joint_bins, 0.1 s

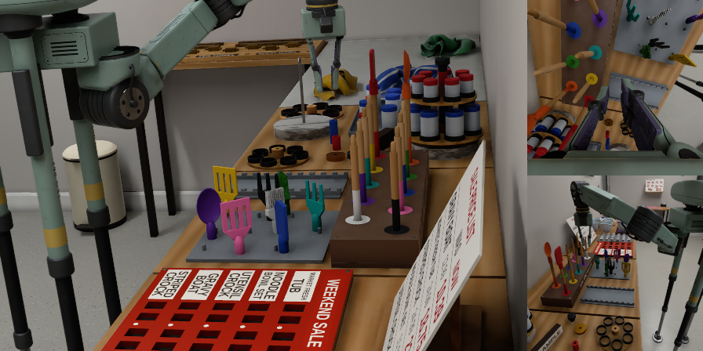R joints -56 116 71 99 61 103 33, 674 0 269, 0 1 -100, -99 -12 0, 19. Torso joints 615. Base. Camera 757 -1766 655, -12 94 -31, 99 10 -8

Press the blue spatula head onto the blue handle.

136 124 128 137 130 125 108 41 128 128 128 128
